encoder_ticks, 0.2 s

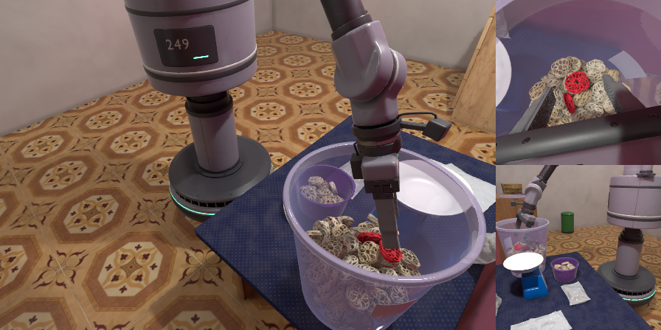R joints -36 86 56 -7 17 -35, 576 389 227, 32 22 -92, 90 -38 22, 76. Torso joints 60. Camera 899 174 654, -76 -5 -65, -1 100 -7
1642,3029,2685,1971,2241,1645,76,60

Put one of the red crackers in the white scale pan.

1647,3042,2686,2018,2203,1617,76,60
